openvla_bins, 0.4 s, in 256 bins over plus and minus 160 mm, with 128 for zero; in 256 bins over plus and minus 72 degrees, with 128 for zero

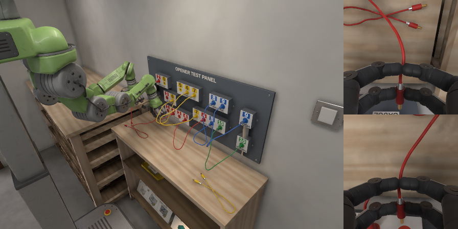R -76 18 1342, 27 83 50, -61 -26 75, 0, tips 18 -8 130, 18 5 130, -18 11 129, -18 -12 130. L -232 -78 1407, 14 81 57, -65 -36 67, 0, tips 18 7 130, 18 -5 130, -18 -12 129, -18 11 129. Base. Camera 805, -6 -86 -51

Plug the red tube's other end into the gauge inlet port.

132 126 131 128 128 128 0 128 128 128 128 128 128 128 128 128 128 128 128 128 128 128 128 128 128 0 128 128 128 128 128 128 128 128 128 128 128 128 128 128 128
